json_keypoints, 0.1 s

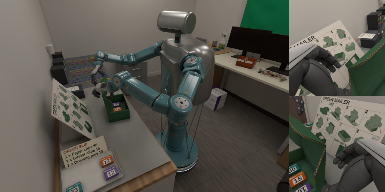R 588 -107 983, -40 47 -79, 79 61 -4, 52, tips 15 13 124, 21 80 126, 4 80 125. L 559 173 1038, 2 -46 -89, -95 26 -16, 52, tips 15 -13 125, 21 -80 125, 4 -81 126. Base. Camera 486 932 1493, -17 -83 -54, -98 21 -1
{"right": {"points": [636.5, -163.0, 1077.5, 559.8, -129.2, 984.4, 616.5, -85.0, 981.5], "thumb": [14.9, 13.0, 124.3], "index": [21.3, 79.8, 125.7], "middle": [4.4, 79.9, 125.4]}, "left": {"points": [556.0, 227.4, 1144.9, 524.2, 181.9, 1032.5, 593.2, 163.2, 1043.8], "thumb": [15.1, -13.1, 124.5], "index": [21.2, -80.2, 125.4], "middle": [3.9, -80.6, 125.6]}, "base": [0.0, 0.0, 0.000]}

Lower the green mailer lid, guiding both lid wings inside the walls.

{"right": {"points": [636.6, -163.9, 1076.6, 559.7, -129.8, 983.7, 617.2, -85.5, 980.7], "thumb": [14.9, 12.6, 124.6], "index": [21.8, 79.5, 125.3], "middle": [4.4, 80.0, 125.4]}, "left": {"points": [582.0, 241.7, 1122.0, 534.6, 194.8, 1016.0, 601.7, 169.5, 1021.5], "thumb": [15.2, -12.9, 124.5], "index": [20.7, -80.3, 125.4], "middle": [3.9, -80.7, 125.6]}, "base": [-0.1, 0.2, 0.000]}
